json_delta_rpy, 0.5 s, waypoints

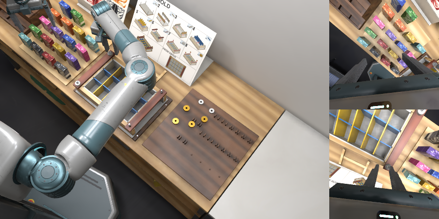R 690 -8 134, 0 0 -100, -13 99 0, 38. L 599 308 222, 0 -1 -100, 64 -76 0, 128. Camera 45 -619 1379, 36 19 -91, 47 -88 0

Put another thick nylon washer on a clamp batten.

{"right": {"position": {"x": 5.2, "y": -213.7, "z": -18.1}, "rotation": {"roll": 0.2, "pitch": 0.4, "yaw": -8.9}}, "left": {"position": {"x": 0.1, "y": -1.3, "z": 0.4}, "rotation": {"roll": 0.1, "pitch": 0.0, "yaw": 0.0}}}
